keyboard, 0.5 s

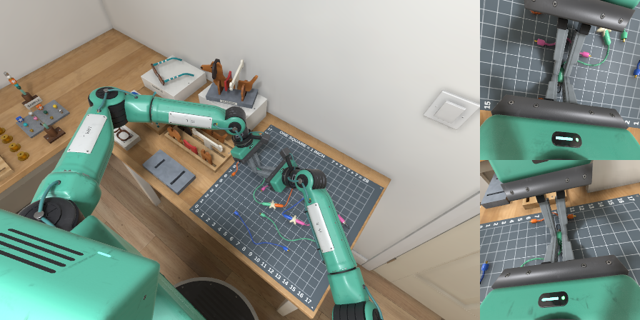R 58 807 487, -63 57 52, 63 0 78, 9. L 36 808 504, 33 90 -27, -62 0 -78, 11. Base. Camera 1637, -2 83 55, 100 3 0

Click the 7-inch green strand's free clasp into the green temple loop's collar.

R> d4 f6 s3 x9 L> a4 f7 w3 j1 x11
